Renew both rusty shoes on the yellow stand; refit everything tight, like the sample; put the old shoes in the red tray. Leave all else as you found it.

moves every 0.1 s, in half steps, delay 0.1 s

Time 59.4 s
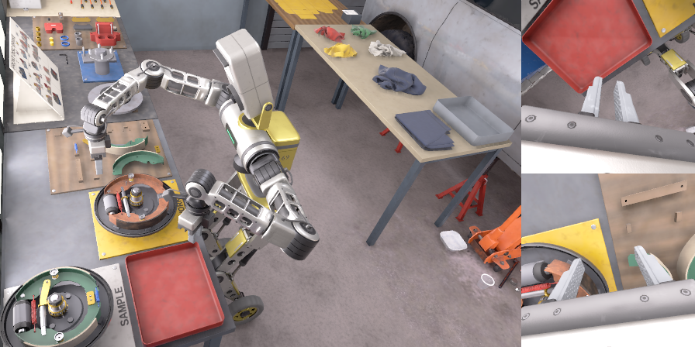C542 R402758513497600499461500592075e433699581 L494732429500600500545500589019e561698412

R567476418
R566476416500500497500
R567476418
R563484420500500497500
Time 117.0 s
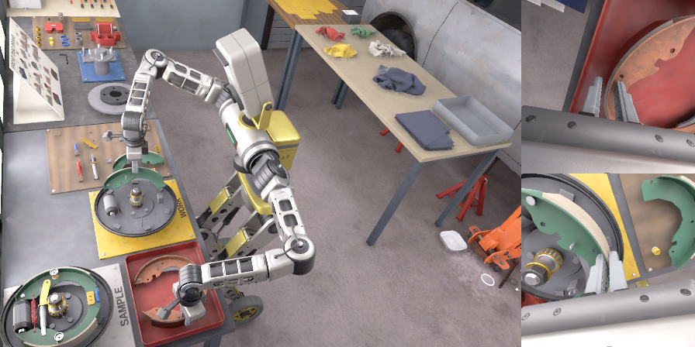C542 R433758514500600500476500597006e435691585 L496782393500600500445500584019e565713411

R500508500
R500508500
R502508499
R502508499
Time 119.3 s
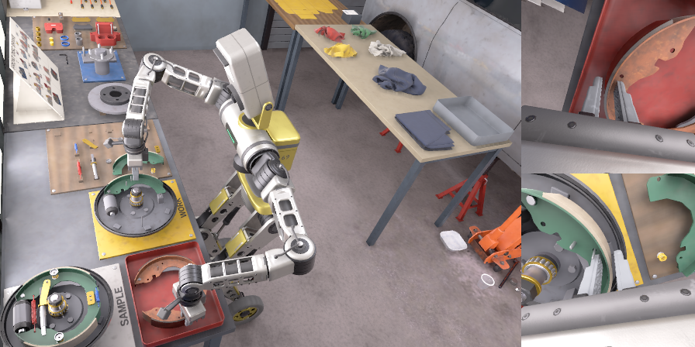C542 R433765514500600500476500597019e434695585 L496782393500600500445500584019e565713411

R500472500 L494442502500506500500
R498472501500498500500 L485434503502512499540
R497474507500484500500 L476426505502514499540
R495476513500466500500 L472420505500514500540
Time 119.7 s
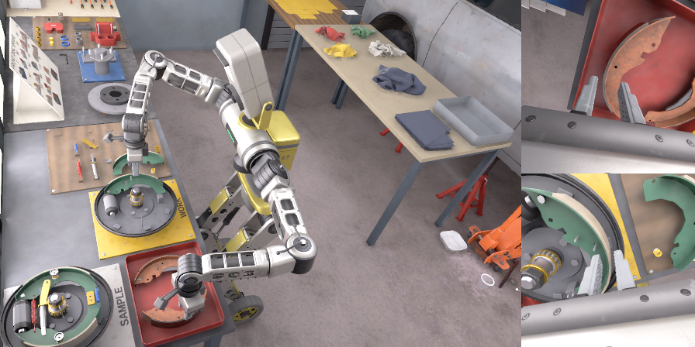C542 R433759515500600500474500597019e435692585 L494769393500600500450500587046e565712411

R494484522500448500500 L469416505500516500531
R490496527500434500500 L469416505500518500500
R489504530500424500500 L469420505500518500500
R490506531500420500500e499510530 L473428504500516500500
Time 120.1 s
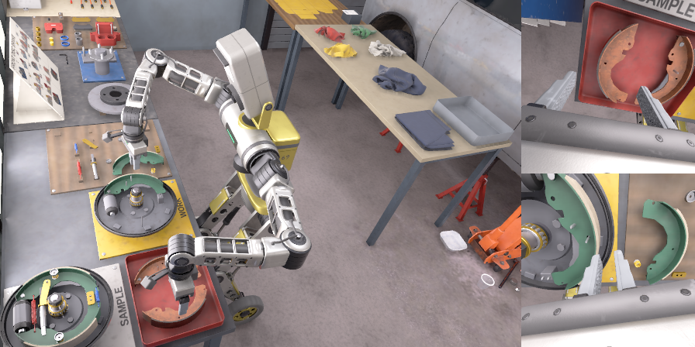C542 R431757520500600500437500578019e435693590 L487750394500600500461500592090e558706410

R490508534500418500500e502510533 L480444502500512500500
R487512537500418500500e501516536 L486460500499508498500
R486516542500418500500e502518540 L491480501
R485516545500420500500
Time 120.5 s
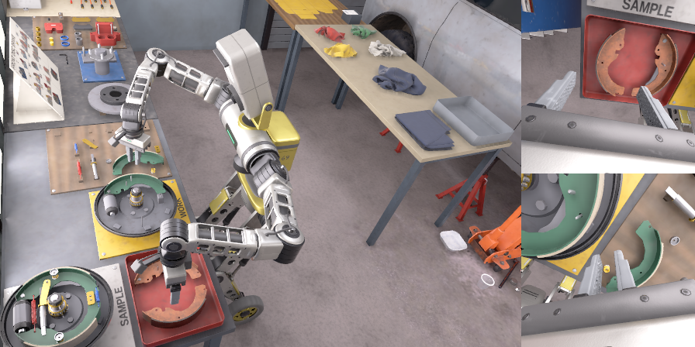C542 R429759527500600500404500527019e435696598 L483739395500600500469500595090e552701410

R489518543500420500500
R488516538500418500500
R487514537500418500500 L500500500
R488514535500418500500
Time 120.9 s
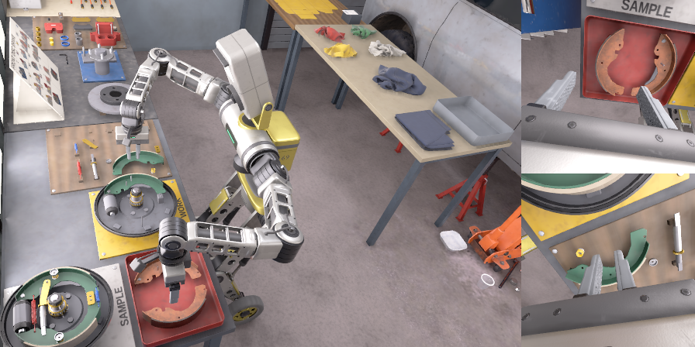C542 R426763536500600500406500467019e436700607 L483739395500600500469500595090e552701410

R488516535500418500500
R488516535500418500500e509510530
R488514535500418500500e511504529
R488514535500418500500
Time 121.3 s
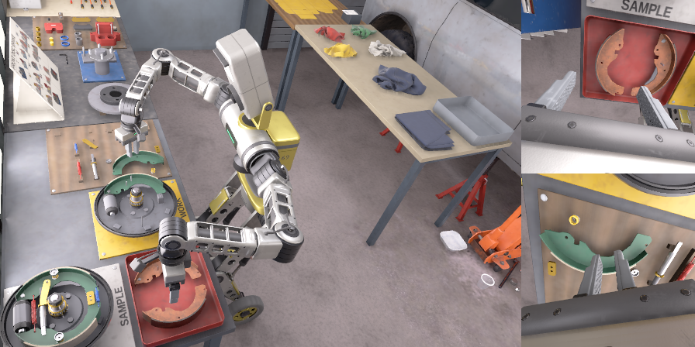C542 R423766544500600500442500419019e437704614 L483739395500600500469500595090e552701410

R488514535500418500500
R488516535500416500500
R488516535500416500500
R488514535500418500500
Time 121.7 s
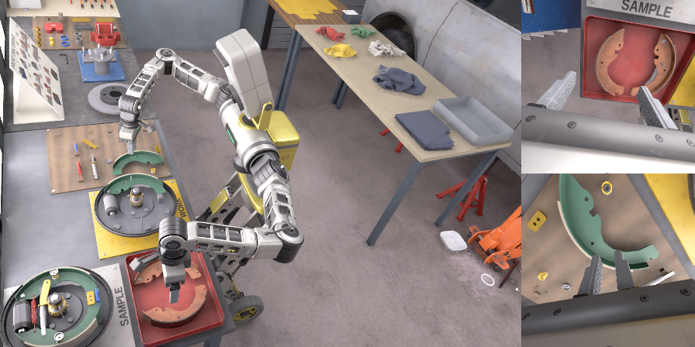C542 R421769552500600500500500400019e440706620 L483739395500600500469500595090e552701410

R488514535500422500500
R490512531500430500500e512502521
R494508519500456500500
hold
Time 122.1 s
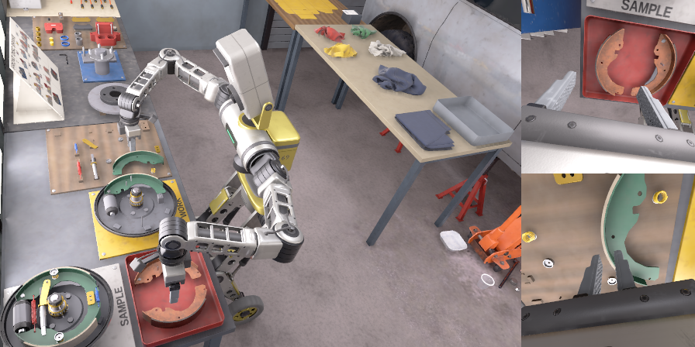C542 R419772559501600500551500414019e443709626 L483739395500600500469500595090e552701410

hold
hold
R502508499
R502516499
R500526500
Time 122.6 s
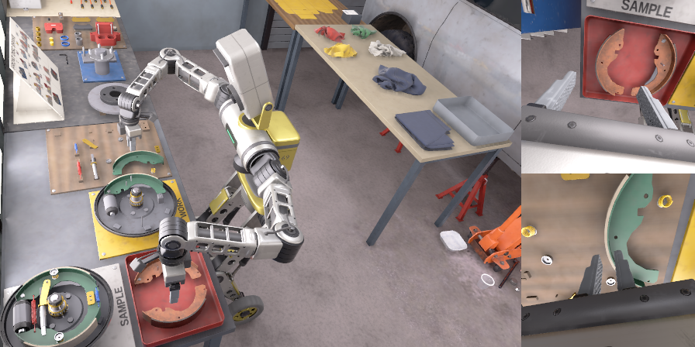C542 R419773559500600500554500416019e443709626 L483739395500600500469500595090e552701410

R499530498
R500532500
R500528500
R500516500
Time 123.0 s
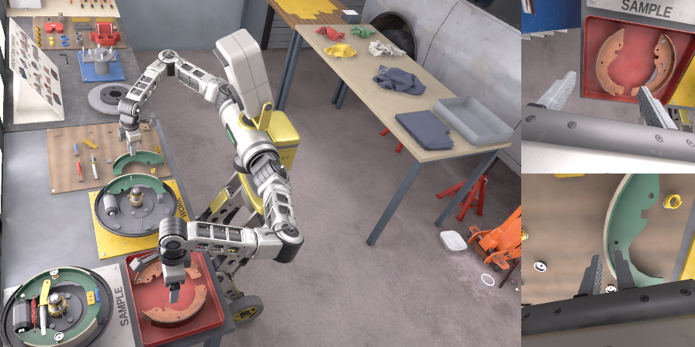C542 R419779559501600500554500416019e442711626 L483739395500600500469500595090e552701410

hold
hold
R500500500498500501481
hold
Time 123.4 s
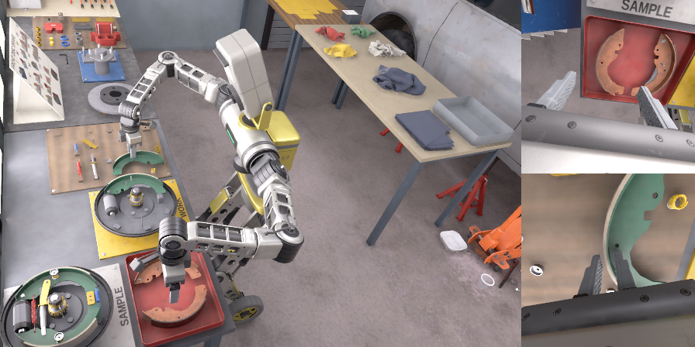C542 R419781559501600500554500416019e442712625 L483739395500600500469500595090e552701410

hold
hold
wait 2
R500488500
R500476500
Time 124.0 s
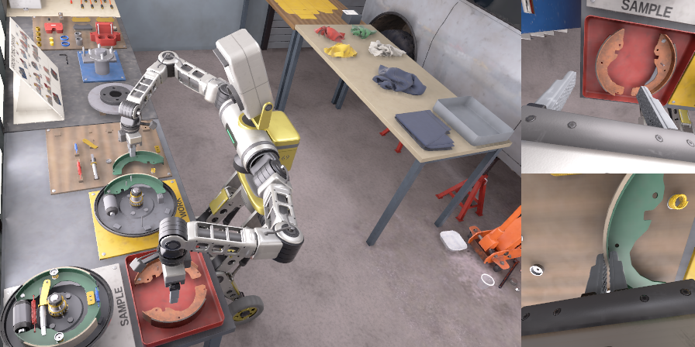C542 R419781559500600500554500416006e443712626 L483739395500600500469500595090e552701410

R500468500500500500500
R500466497500502500500
R503454490500520500500
R506440481500540500500
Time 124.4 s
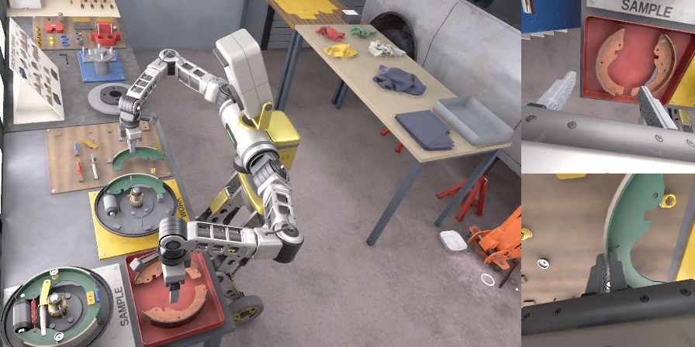C542 R419774559500600500552500414006e443710626 L483739395500600500469500595090e552701410

R513426466500554500500
R520418452500564500500e486456463
R523420442502574499500e483452453
R524432434499580498500e483458446
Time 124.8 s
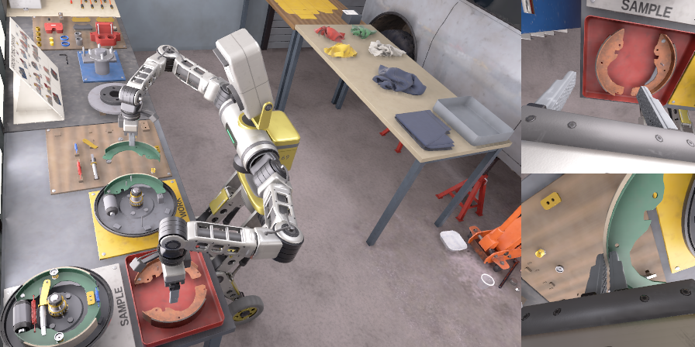C542 R422758550499600500511500401006e441703621 L483739395500600500469500595090e552700410

R529448423499582498500e483460436
R531460416500582500500
R535470411500582500500
R537476407498584501500
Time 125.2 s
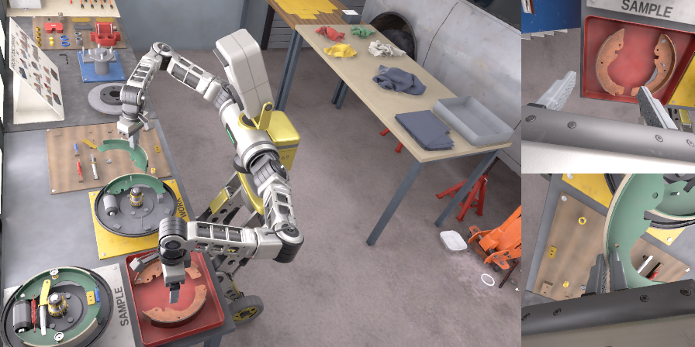C542 R428748533500600501452501413006e437694607 L483739395500600500469500595090e552701410

R536482406498584501500
R535486404500584500500e505468408
R536492403499584498500e511472406
R537496404498582501500e517478407
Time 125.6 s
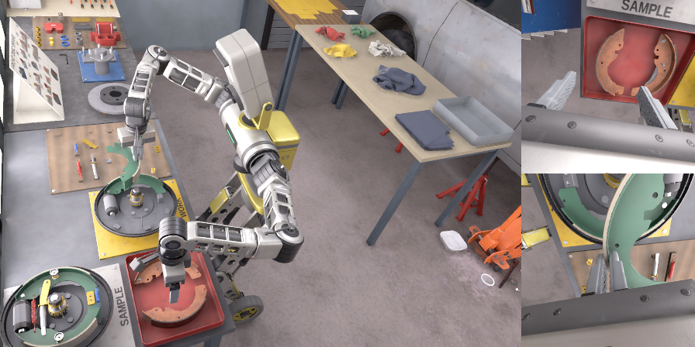C542 R436744513500600501409501458006e436688587 L483739395500600500469500595090e552701410

R536498406498582501500e522482408
R535498404498584501500
R536500403500584500500
R537500404500582500500
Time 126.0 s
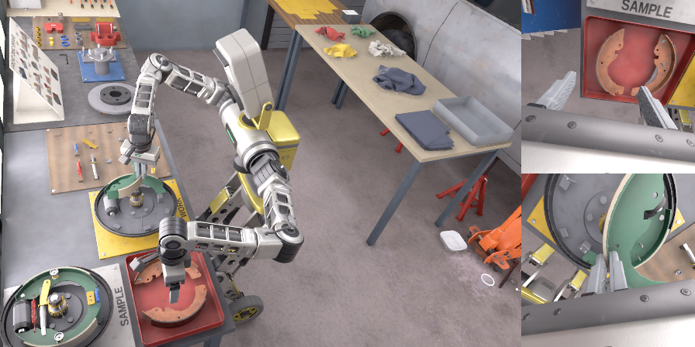C542 R444744492500600500402500519006e441684566 L483739395500600500469500595090e552700410

R537500404498580501500
R536502406498578501500
R531514419498570501500
R523530437500560503500
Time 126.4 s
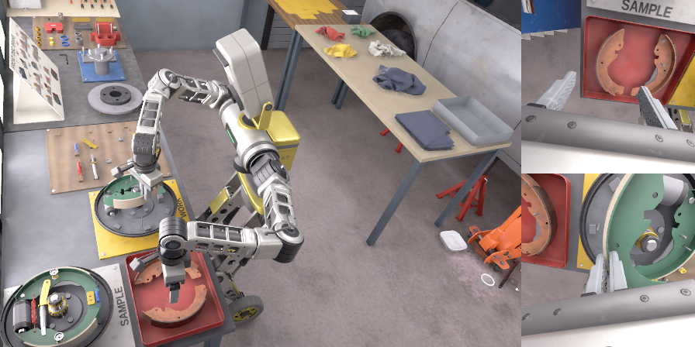C542 R452745471501600500429500571006e452685545 L483739395500600500469500595090e552700410

R513546463500536500500
R503554488500512500500
R497542500 L500500500
R498524501
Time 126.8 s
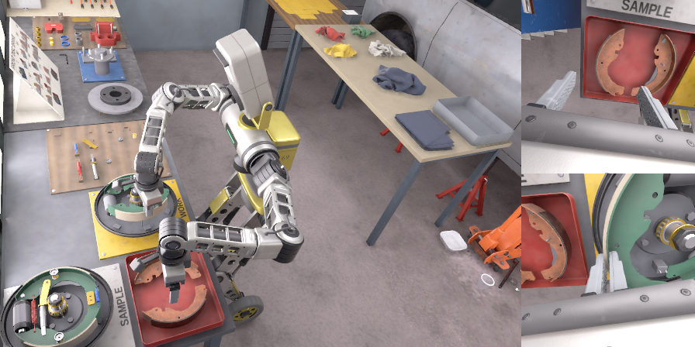C542 R454755464500600500447500585006e457691536 L483739395500600500469500595090e552700410

R501510502
hold
hold
hold
hold
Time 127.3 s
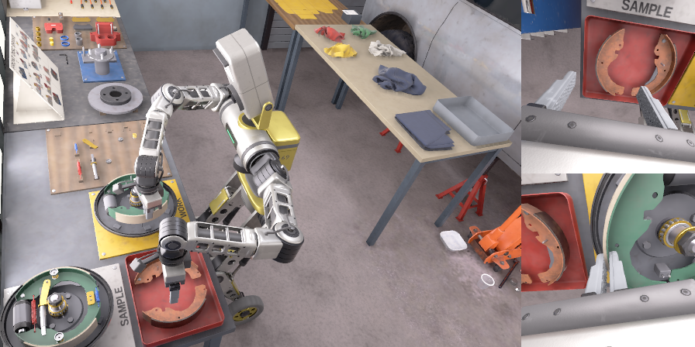C542 R454757464500600500446500584006e456692536 L483739395500600500469500595090e552701410

R500500500
R500504500
R500508500
R500510500
R500512500
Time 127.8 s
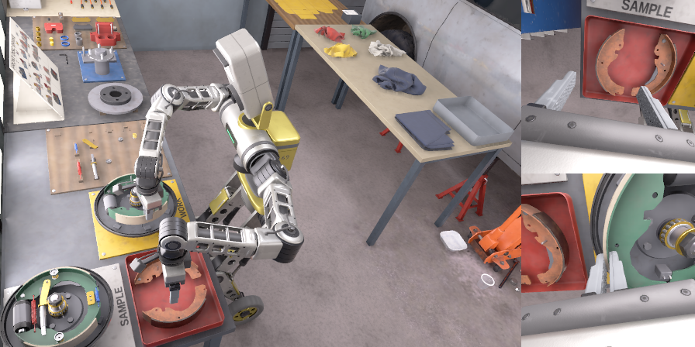C542 R454759464500600500446500584006e456693536 L483739395500600500469500595090e552701410

R501512502
R501510502500502500500
R500508500
R500508500
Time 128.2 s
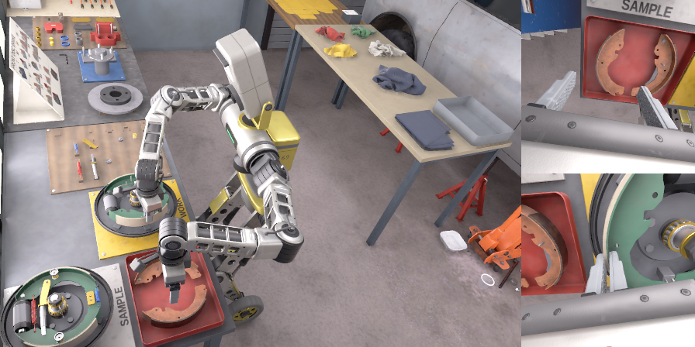C542 R454761464500600500447500585006e455694535 L483739395500600500469500595090e552701410

R500510500
R500510500
R500510500
R500510500
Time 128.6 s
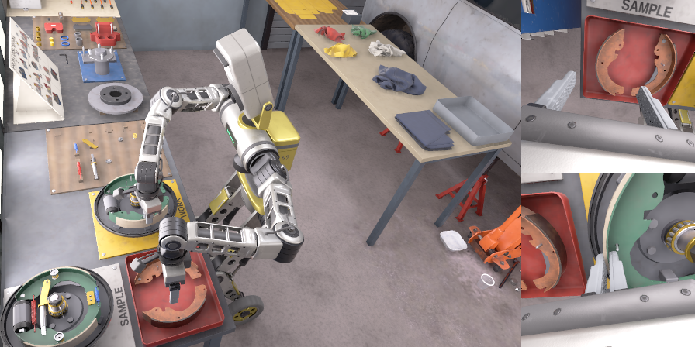C542 R454764464500600500447500585006e455695535 L483739395500600500469500595090e552701410

R500510500
hold
hold
hold
R500500500500500500513
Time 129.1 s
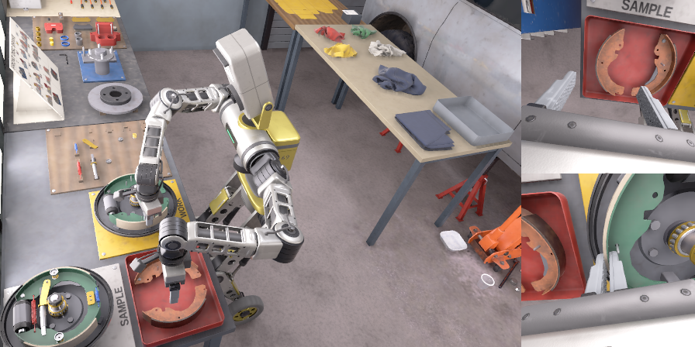C542 R454765464500600500447500585006e455696535 L483739395500600500469500595090e552701410

hold
hold
hold
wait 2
R500488500
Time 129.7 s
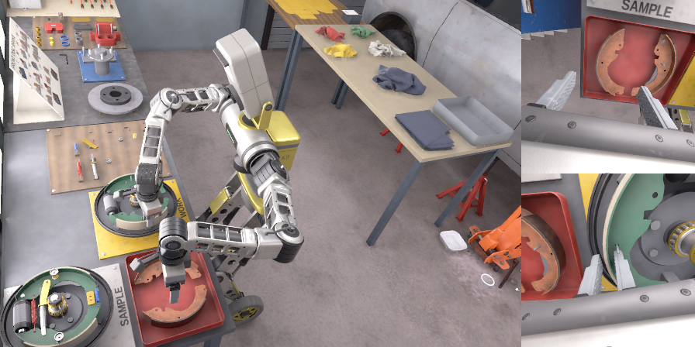C542 R454765464500600500447500585019e455696535 L483739395500600500469500595090e552701410

R500478500
R498472501
R499470506500498500500
R491462526500490500500
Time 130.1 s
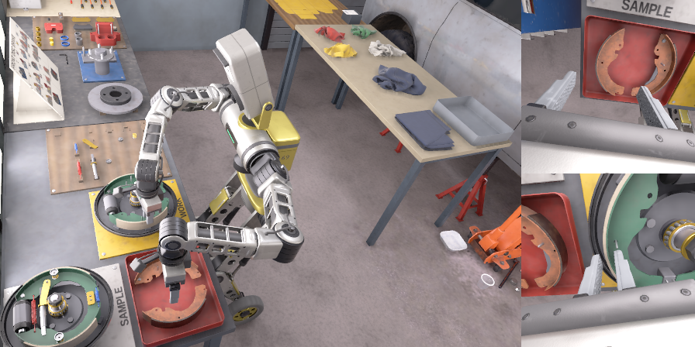C542 R454761464500600500447500585019e455694535 L483739395500600500469500595090e552701410

R484458553500482500507
R474460577500476500500e462454574
R470468593500472500500e460458588
R468480599502470499500e460470595
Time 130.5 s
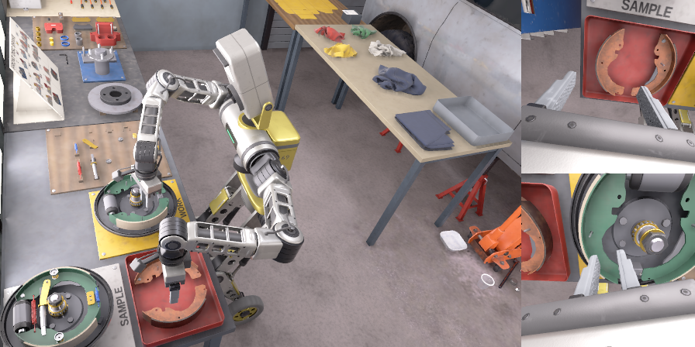C542 R450752477500600500435500576026e450686546 L483739395500600500469500595090e552701410

R467492602502468499500
R467504602502466499500
R467512602500468500500
R467520602500470500500
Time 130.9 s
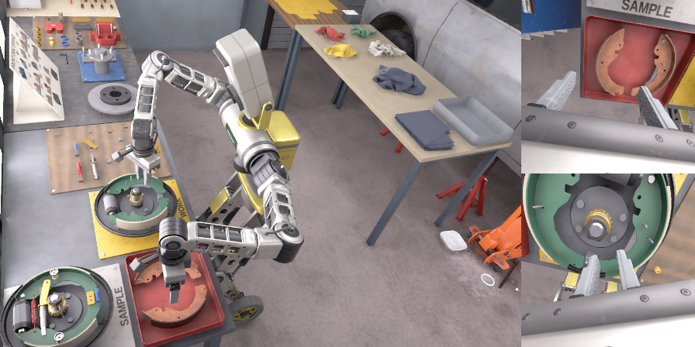C542 R443751499500600500419500558026e442682568 L483739395500600500469500595090e552701410

R469524601502470499500
R468526599503468500500
R468526599501468502500e497516593
R468528599500470500500
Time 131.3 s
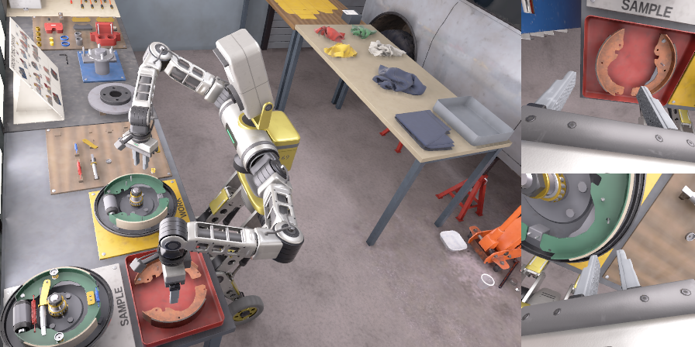C542 R436756521500600500407500538026e437685589 L483739395500600500469500595090e552701410

R468528599502470499500
R468530599502470499500
R469528598500468500500
R469528598501468502500e529528585
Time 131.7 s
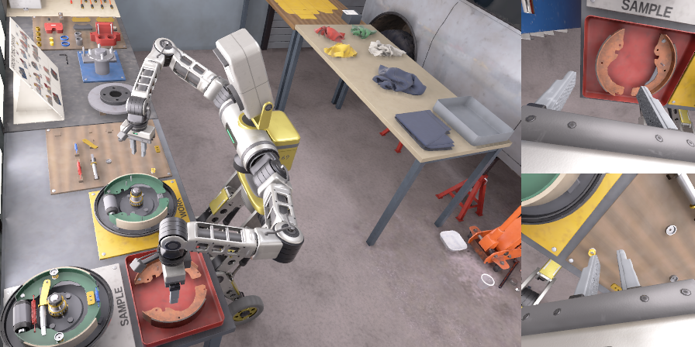C542 R429763543500600499401500516026e439691610 L483739395500600500469500595090e552700410

R469530598501468502500e534528579
R468530597500468500500
R468530599502470499500
R468530599503470500500
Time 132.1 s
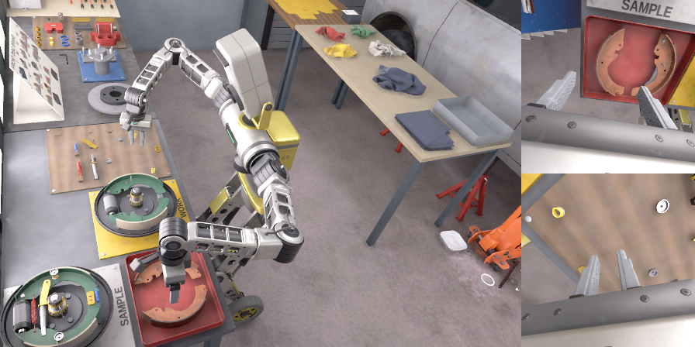C542 R422769564500600499400500492026e447699629 L483739395500600500469500595090e552701410

R468528597501468502500
R470528595500472500500
R469528591500476500500
R478528570500478500500
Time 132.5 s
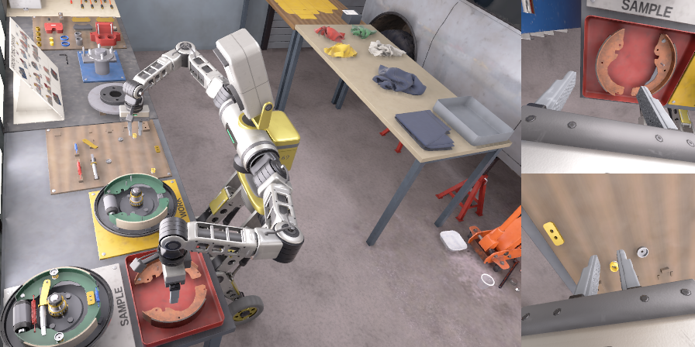C542 R416775586500600499404500471026e457707642 L483739395500600500469500595090e552701410

R485526545501482502500
R492516520503490500500
hold
hold
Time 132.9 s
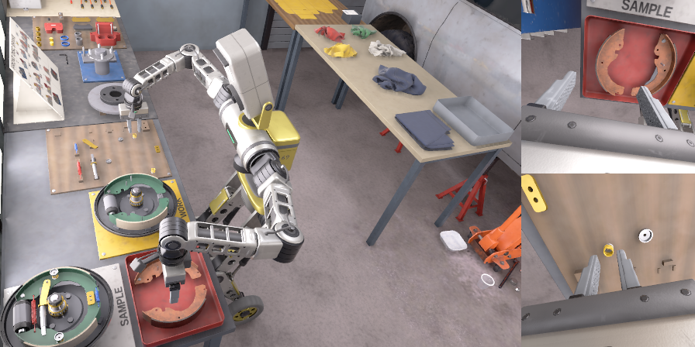C542 R413780594500600500408500461026e461710646 L483739395500600500469500595090e552700410

hold
hold
R500506500
R500516500
R500526500
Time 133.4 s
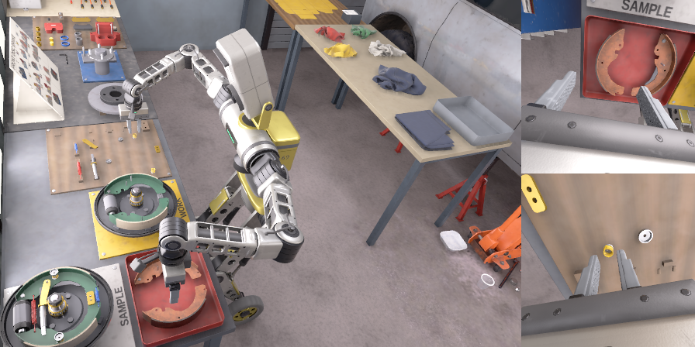C542 R413781594500600500408500461026e461710646 L483739395500600500469500595090e552700410

R500528500
R500518500
hold
hold
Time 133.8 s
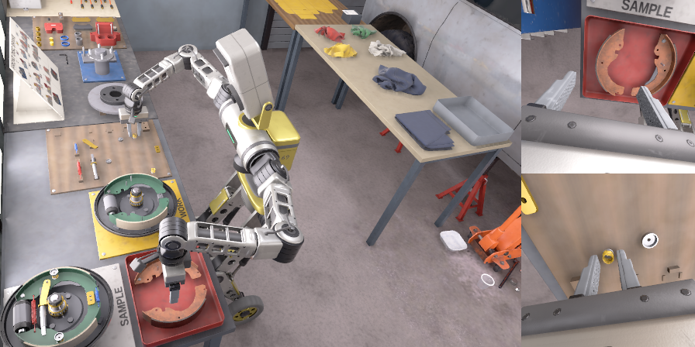C542 R413785594500600500408500461026e460711645 L483739395500600500469500595090e552700410

hold
R500500500500500500474
hold
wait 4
R500492500
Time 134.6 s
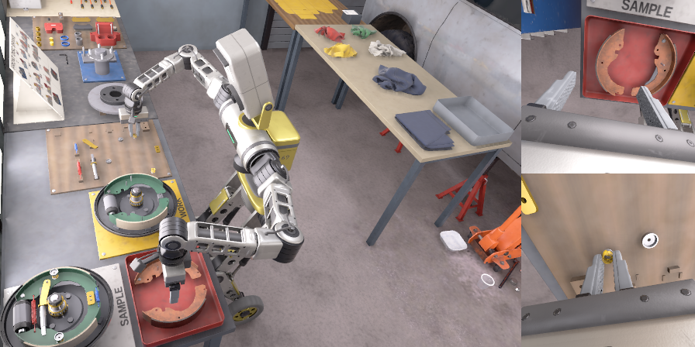C542 R413785594500600500408500461015e460711645 L483739395500600500469500595090e552700410

R500482497
R503460488
R507444473
R516446444
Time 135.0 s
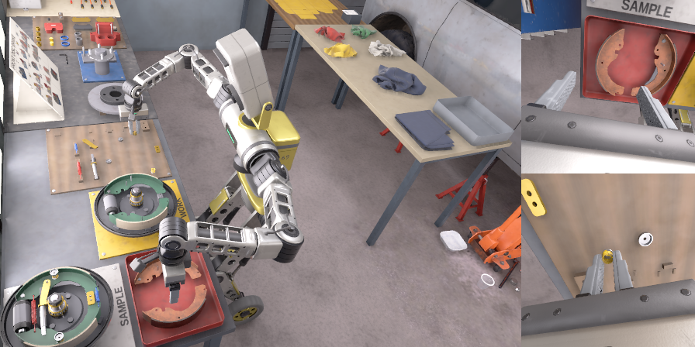C542 R413779592500600500408500461015e460710645 L483739395500600500469500595090e552700410

R524458414
R528468401
R528472399e451464442
R528472399
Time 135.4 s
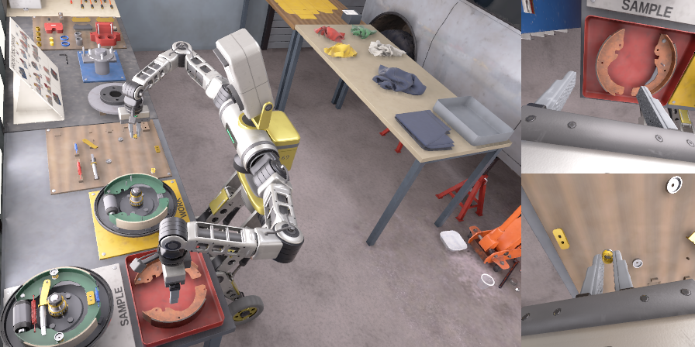C542 R419770574500600501408500461015e453706638 L483739395500600500469500595090e552700410

R528472399
R528472399
R528472399
R529472400e468468414
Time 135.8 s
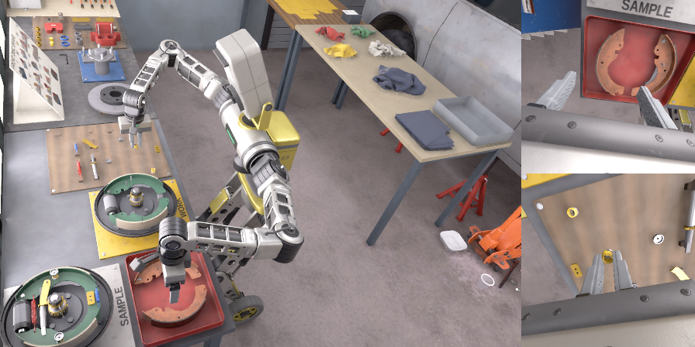C542 R425764552500600501408500461015e443698623 L483739395500600500469500595090e552701410

R529472400e474468413
R527472400e480472411
R528474399e486478404
R528472399e493480404
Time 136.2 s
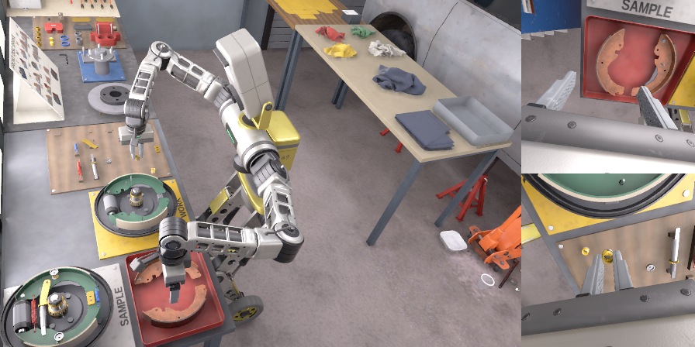C542 R431758530500600501408500461015e437692603 L483739395500600500469500595090e552700410

R528472399e499484405
R527472400e506486405
R528474399e513488405
R528476399
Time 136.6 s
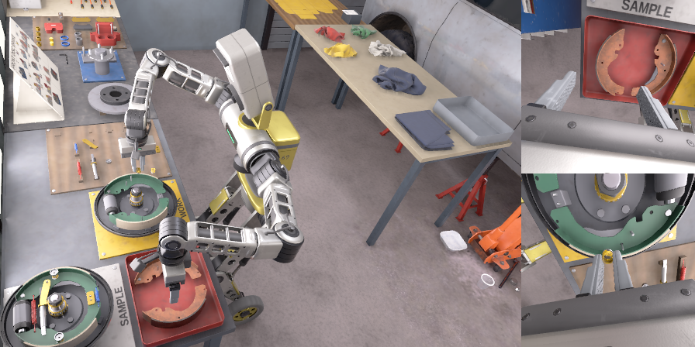C542 R437752508500600501408500461015e436688581 L483739395500600500469500595090e552700410

R528480399
R528494399
R527508397
R528522401
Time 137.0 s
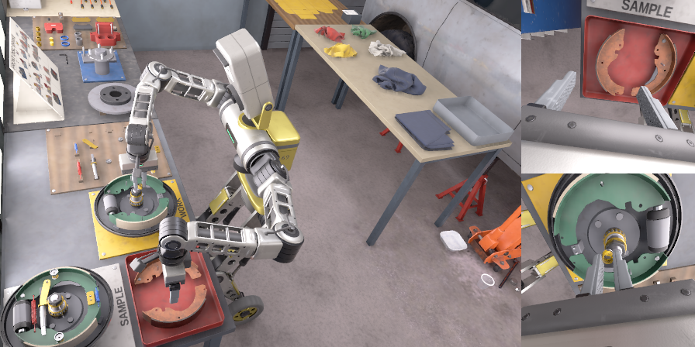C542 R443749485500600501408501461015e442688560 L483739395500600500469500595090e552701410

R525530408
R517532431
R510530456
R503518480
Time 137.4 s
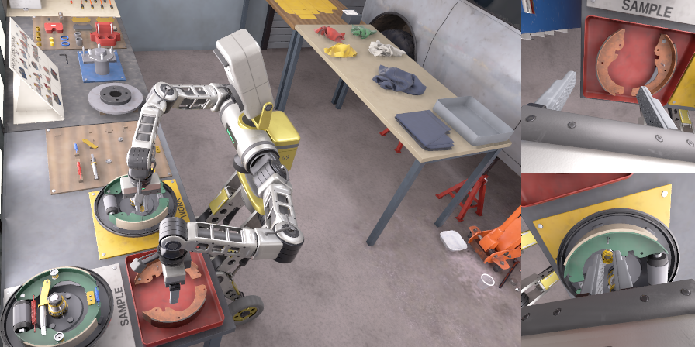C542 R448755468500600501408500461015e451695540 L483739395500600500469500595090e552701410

hold
hold
R498500501
hold
hold
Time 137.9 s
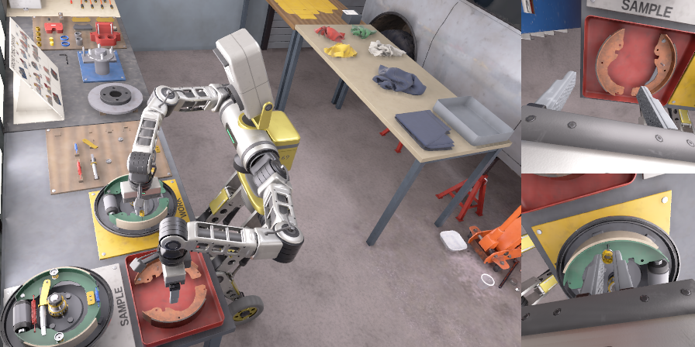C542 R449757466500600500408500461015e452697538 L483739395500600500469500595090e552701410

R500502500
R500504500
R500506500
R500510500
R500510500
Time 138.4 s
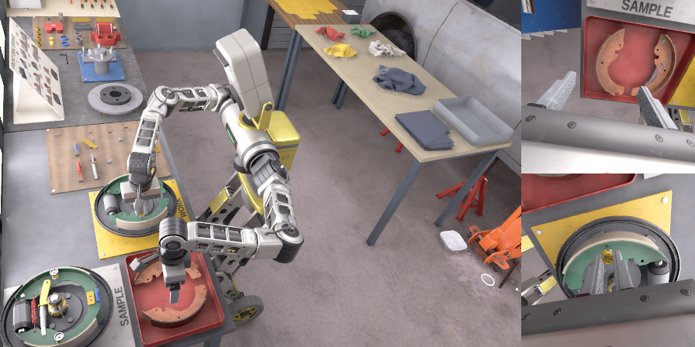C542 R449757466500600500408500461015e452697538 L483739395500600500469500595090e552701410

R500510500
R500510500
R500510500
R499510498
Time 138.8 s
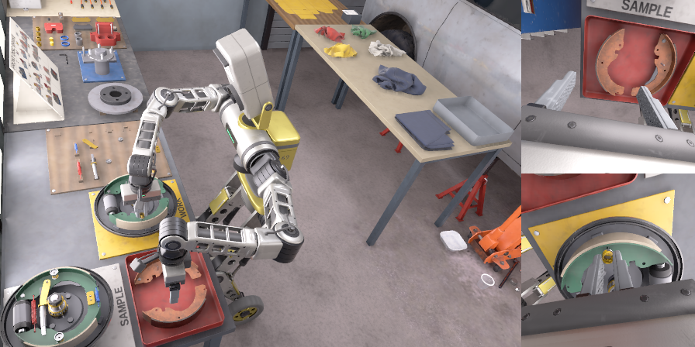C542 R449760466500600500408500461015e452698538 L483739395500600500469500595090e552701410

R500512500
R500512500
R498510501
R500510500
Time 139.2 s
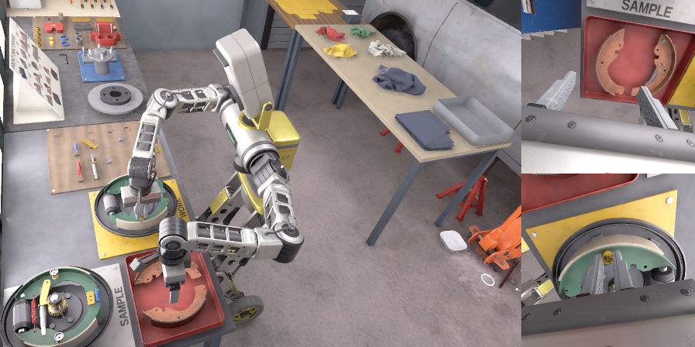C542 R448762466500600500408500461015e451699538 L483739395500600500469500595090e552701410

R500510500
R500508500
hold
hold
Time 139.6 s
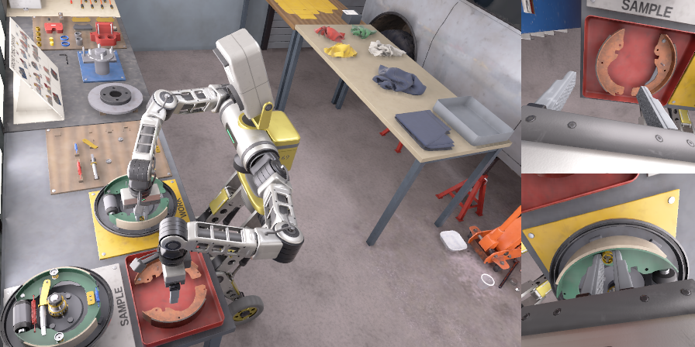C542 R448764466500600500408500461015e451700538 L483739395500600500469500595090e552701410

hold
R500500500500498500511
hold
hold
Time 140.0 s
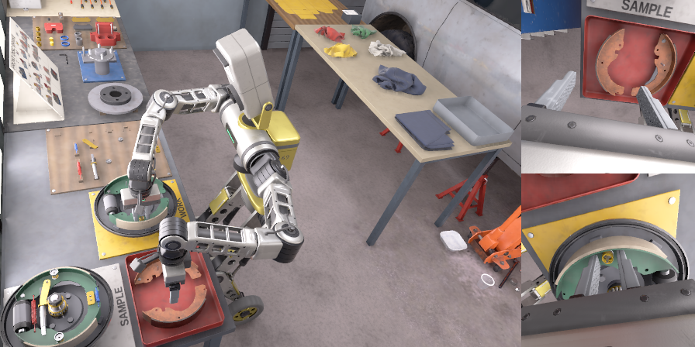C542 R448764466500600500408500460026e451700538 L483739395500600500469500595090e552701410

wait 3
R500488500
R500472500
R498450501
R497438510
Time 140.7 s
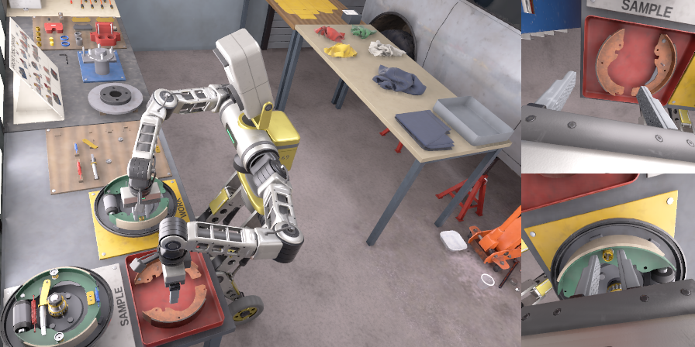C542 R448761466500600500408500460026e451699538 L483739395500600500469500595090e552701410

R484446539500490500500
R471466573500480500506e459464573
R463484593499474498500e450472592
R461496600499472498500
